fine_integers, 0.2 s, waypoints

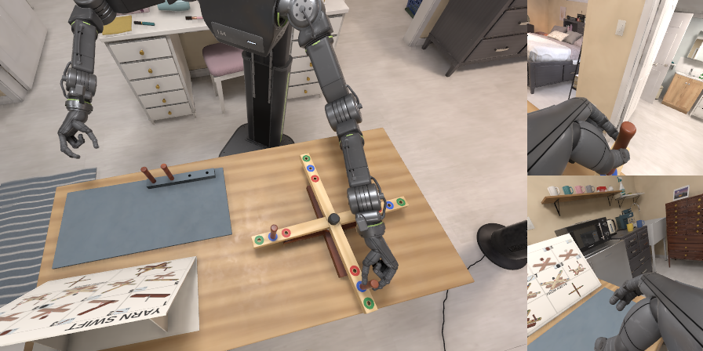R 672 -211 171, 35 74 -58, 91 -43 0, 44, tips 12 11 104, 20 68 105, 5 68 105, -8 34 55, -17 33 50. L 640 645 137, 83 -2 -56, -4 -100 -2, 5, tips 12 -27 104, 13 -50 105, 6 -38 52, -9 -36 47, -18 -35 43. Base. Camera 807 435 767, -44 -21 -88, -45 89 1
67181,-21137,17147,-20435,-12952,-10566,4401,1219,1115,10395,1968,6785,10495,510,6766,10489,-807,3373,5520,-1749,3278,4963,63984,64470,13682,-27750,662,-14658,483,1249,-2655,10424,1314,-4984,10510,583,-3813,5250,-883,-3590,4707,-1840,-3542,4285,0,0,0

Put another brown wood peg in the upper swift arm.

67180,-21135,17138,-20429,-12946,-10571,4418,1229,1167,10398,1969,6799,10495,509,6772,10485,-808,3368,5436,-1726,3280,4974,63979,64392,12962,-27748,661,-14656,0,1322,-3896,10024,1506,-3735,10037,581,-3814,5241,-902,-3615,4696,-1809,-3544,4287,-10,-13,-5
